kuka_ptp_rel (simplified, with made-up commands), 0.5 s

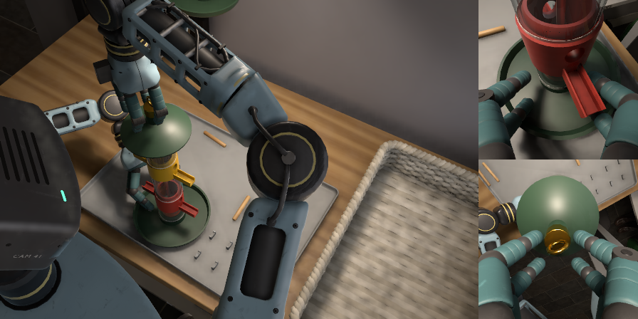R joints 115 -7 -78 72 112 -105 -156, 365 115 362, -1 0 -100, -49 -87 0, 33, tips 19 -25 131, 19 24 131, -19 24 131, -19 -24 131. L joints 29 50 -44 95 105 -79 3, 395 143 36, -26 -72 -64, -94 34 0, 60, tips 19 38 131, 19 -38 131, -19 -38 131, -19 38 131. Torso joints 686. Base. Camera -5 -303 970, 50 31 -81, 54 -84 1

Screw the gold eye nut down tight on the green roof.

R: PTP_REL {A1 0.46, A2 -0.64, A3 -0.65, A4 -1.21, A5 0.37, A6 0.31, A7 6.73}
R: GRIP(7.3)
R: SET_thumb({thumb_x 0.0, thumb_y 9.1, thumb_z -2.5})
R: SET_index({index_x 0.0, index_y -12.3, index_z -3.9})
R: SET_middle({middle_x 0.0, middle_y -12.7, middle_z -4.1})
R: SET_ring({ring_x 0.0, ring_y 12.7, ring_z -4.1})
L: GRIP(60.0)
